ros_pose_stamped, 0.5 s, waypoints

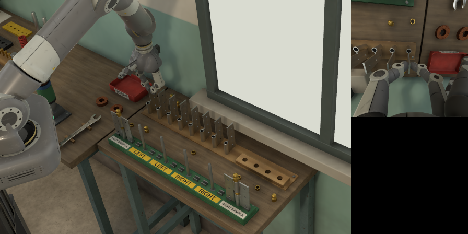R 497 391 108, -3 6 -100, -51 85 6, 0, tips 0 -13 176, 30 124 157, 0 9 178, -30 121 160. Camera 301 -1243 1365, 12 75 -65, 95 -28 -14
pose: {position: {x: 0.4966, y: 0.3907, z: 0.1076}, orientation: {x: 0.268, y: -0.963, z: -0.032, w: 0.006}}
gripper: {position: 0.0000}
thumb: {thumb_x: 0.0000, thumb_y: -0.0135, thumb_z: 0.1759}
index: {index_x: 0.0303, index_y: 0.1244, index_z: 0.1572}
middle: {middle_x: 0.0000, middle_y: 0.0094, middle_z: 0.1782}
ring: {ring_x: -0.0303, ring_y: 0.1215, ring_z: 0.1599}

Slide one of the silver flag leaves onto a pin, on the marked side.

pose: {position: {x: 0.4943, y: 0.3856, z: 0.1822}, orientation: {x: 0.344, y: -0.938, z: -0.032, w: 0.012}}
thumb: {thumb_x: 0.0000, thumb_y: 0.0045, thumb_z: 0.1665}
index: {index_x: 0.0303, index_y: 0.1095, index_z: 0.1690}
middle: {middle_x: 0.0000, middle_y: -0.0183, middle_z: 0.1627}
ring: {ring_x: -0.0303, ring_y: 0.1071, ring_z: 0.1704}
